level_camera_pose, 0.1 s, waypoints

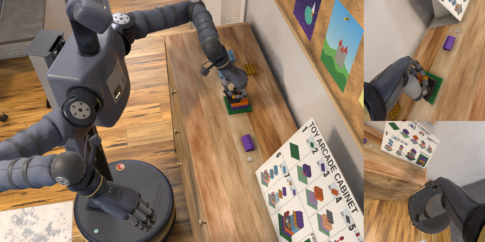R -170 911 468, 0 100 0, 98 0 -22, 96, tips 15 -12 123, 21 106 124, 4 106 125, -13 107 122, -28 104 102. L 154 1115 1049, 0 100 0, -88 0 47, 4, tips 18 -33 107, 19 -59 109, 6 -45 62, -10 -42 56, -22 -42 51. Base. Camera 1187, -3 77 64, 100 4 0
R457728367500600500598500478096t500500500i500500500m500500500r500500500l500500500 L538779512500600500412500547004t500500500i500500500m500500500r500500500l500500500 B500500500

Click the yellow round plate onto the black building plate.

L538780512500600500412500548000t500492496i501509495m500501501 B500500499
